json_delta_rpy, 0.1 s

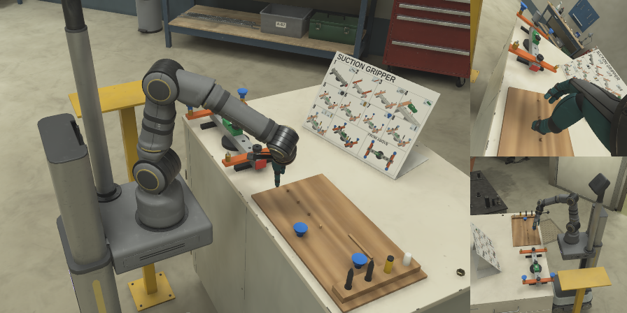R 375 -101 1040, 0 0 -100, 60 80 0, 46, tips 13 10 105, 20 69 105, 5 69 106. Base. Camera -215 -1050 1885, 35 74 -57, 90 -43 1

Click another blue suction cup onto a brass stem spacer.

{"arm": {"position": {"x": 2.0, "y": -20.4, "z": -9.1}, "rotation": {"roll": 0.2, "pitch": 0.0, "yaw": -1.7}, "grip": 0.58}}
